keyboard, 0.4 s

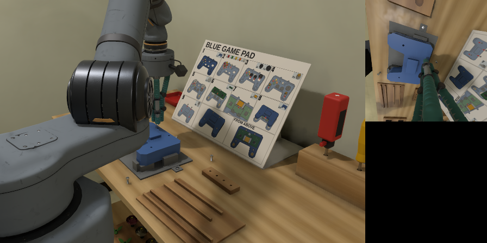R -72 398 919, 0 100 0, -8 0 100, 8. Base. Camera 486, 0 41 91, 100 0 0

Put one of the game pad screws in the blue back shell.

> f7 x1
